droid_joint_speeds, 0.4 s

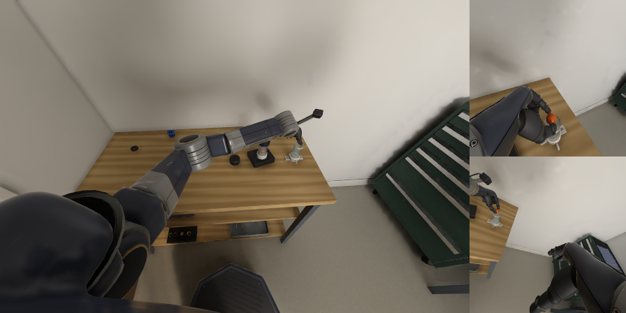R joints 80 91 -46 96 85 -98 14, 437 -401 345, 0 0 -100, 100 0 0, 96, tips 15 -12 123, 21 106 124, 4 106 125, -13 107 122, -28 104 102. L joints 3 73 -73 54 38 -53 87, 699 -78 126, 17 -52 -84, -95 -32 1, 12, tips 15 -28 124, 15 -65 126, 7 -45 63, -10 -43 56, -22 -42 51. Torso joints 560. Base. Head 19 48. Camera 109 24 599, 63 22 -75, 33 -95 0

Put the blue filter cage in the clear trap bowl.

[0.00, 0.00, 0.00, 0.00, 0.00, 0.00, 0.00, 0.00, 0.000, 0.000, 0.000, 0.000, 0.000, 0.000, 0.000, 0.000, 0.000, 0.000, 0.000, 0.000, 0.000, 0.000, 0.000, 0.42, 0.12, 0.04, 0.50, 0.06, -0.37, 0.09, 0.62, 0.001, 0.042, 0.000, 0.000, -0.044, 0.001, 0.000, 0.005, 0.020, 0.000, 0.006, 0.012, -0.001, 0.003, 0.010, 0.001, 0.000, 0.000, 0.000, 0.00, 0.00]
